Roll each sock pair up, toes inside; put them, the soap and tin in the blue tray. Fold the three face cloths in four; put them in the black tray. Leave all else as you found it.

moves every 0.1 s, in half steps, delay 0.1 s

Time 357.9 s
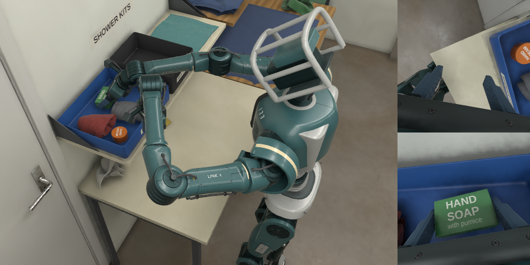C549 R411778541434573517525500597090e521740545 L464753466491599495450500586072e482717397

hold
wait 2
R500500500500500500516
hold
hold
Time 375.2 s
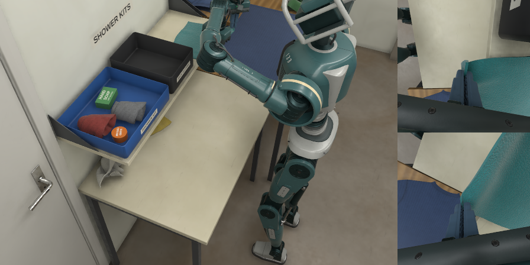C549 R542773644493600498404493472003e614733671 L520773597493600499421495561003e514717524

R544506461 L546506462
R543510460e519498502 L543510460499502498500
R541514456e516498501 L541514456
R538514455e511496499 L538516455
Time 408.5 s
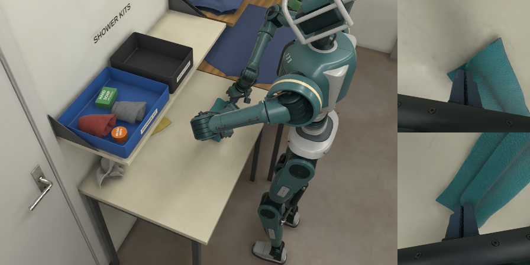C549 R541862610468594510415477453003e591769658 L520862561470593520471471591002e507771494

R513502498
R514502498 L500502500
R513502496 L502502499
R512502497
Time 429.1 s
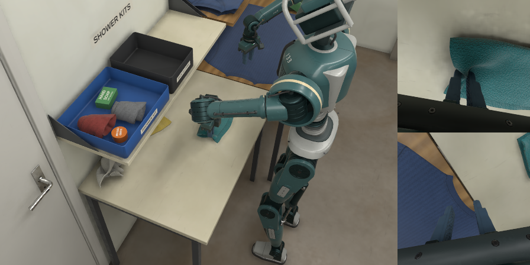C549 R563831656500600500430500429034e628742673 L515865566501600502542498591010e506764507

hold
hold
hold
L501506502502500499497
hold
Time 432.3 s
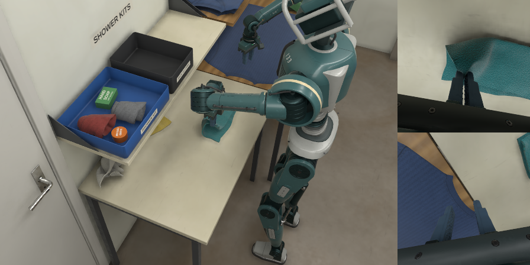C549 R563831656500600500430500429034e628742673 L517853571498600495542505591005e506757513

L497506495504500498500
L497510488509500496500
L493518481514500493500
L491522477518500491500
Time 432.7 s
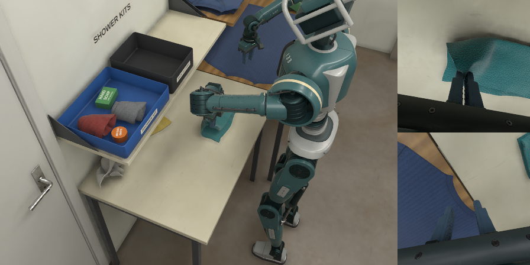C549 R563831656500600500430500429034e628742673 L517854570499600498542502591005e505758510

L494528478516500492500
L496530482513500494500
L498526486509500496500
L497520490507500497500
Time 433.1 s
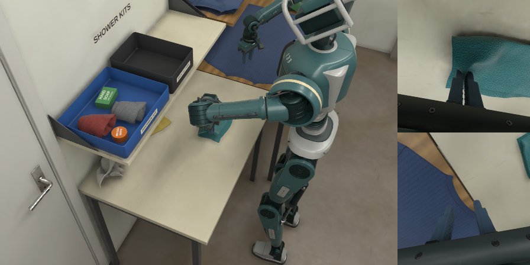C549 R563831656500600500430500429034e628742673 L516860566505599509542490590005e505761501

L500510496
L499504498
hold
hold
L500500500500500500529
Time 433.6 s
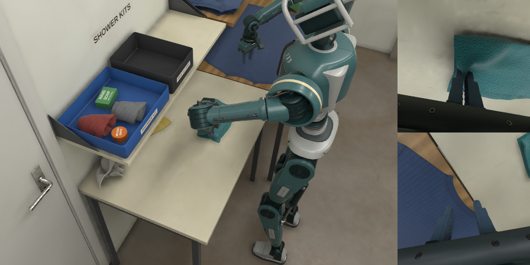C549 R563831656500600500430500429034e628742673 L515863564506599512542486590005e505763498

hold
hold
hold
hold
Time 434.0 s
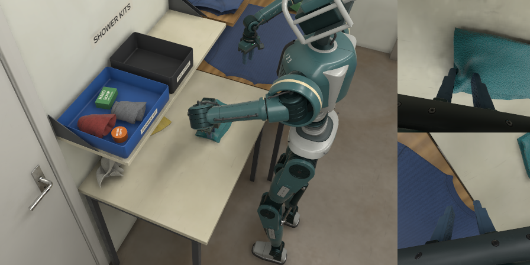C549 R563831656500600500430500429034e628742673 L515863564506599512542486590032e505763499

hold
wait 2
L499494498
L499488498
L498480496
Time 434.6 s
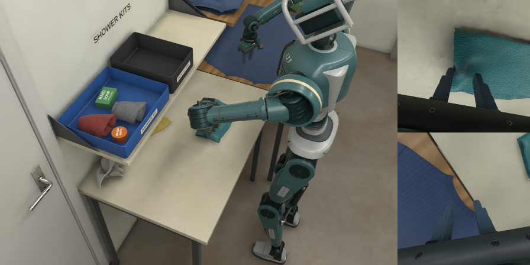C549 R563831656500600500430500429034e628742673 L515863564506599512542486590034e505763498

L498476496
L498476496
L498484496
L499492498
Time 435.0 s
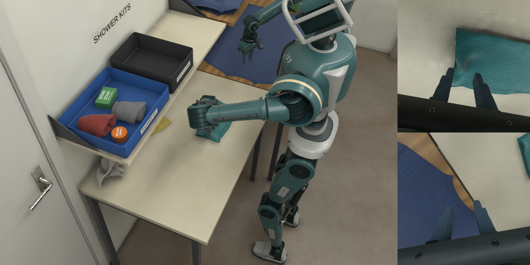C549 R563831656500600500430500429034e628742673 L515858564506599512542486590034e504760496

hold
hold
hold
L503498510498500501540
L504496522496500502540
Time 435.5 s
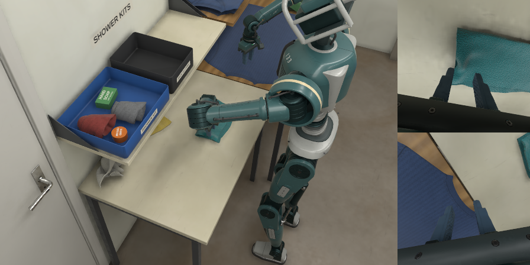C549 R563831656500600500430500429034e628742673 L515857563506599512542486590034e504759496

L506496535495500503540
L509496542493500503540
L512496548491500504500
L512498548491500504500
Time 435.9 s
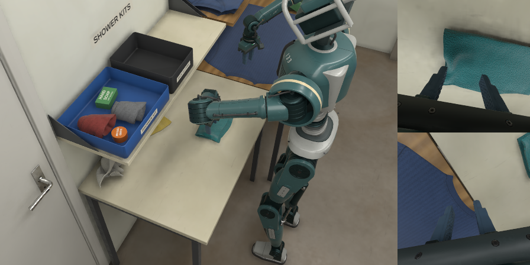C549 R563831656500600500430500429034e628742673 L516856570504600509542490590062e505760504

L512502548494500505500
L512508548495500504500
L512512548495500503500
L513512545495500503500
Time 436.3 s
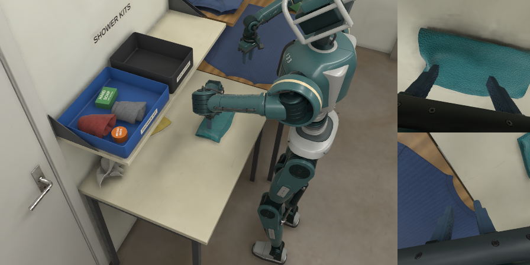C549 R563831656500600500430500429034e628742673 L519856580501600503542497591084e508762516

L511510537
L508508527498500501500
L504504513
hold
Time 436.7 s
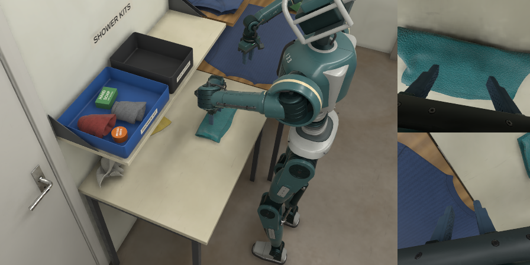C549 R563831656500600500430500429034e628742673 L521858587500600500542500591084e512765525

L498500501
hold
L500502500
L502512499
L503522496
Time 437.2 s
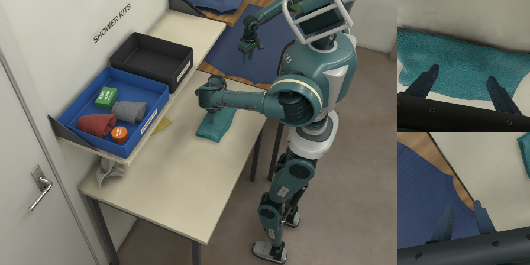C549 R563831656500600500430500429034e628742673 L521859589500600500542500591084e513765525

L505526496501500502500
L505526496
L504516498
hold
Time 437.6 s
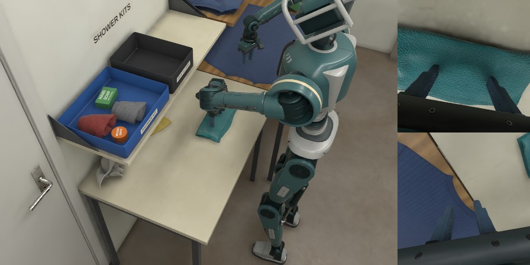C549 R563831656500600500430500429034e628742673 L522863588500600500542500591084e514768526

L500500500
hold
L500502500
hold
L500504500
L500506500
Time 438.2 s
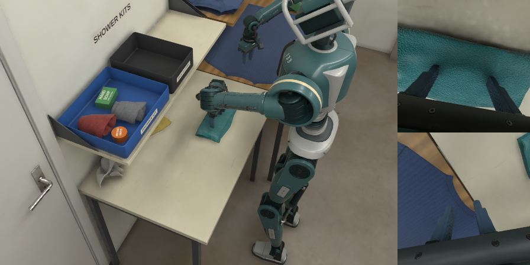C549 R563831656500600500430500429034e628742673 L522865588499600500542500591084e514769526

hold
L500504500
L500506500
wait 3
L500506500
hold
hold
L500506500500500500496
hold
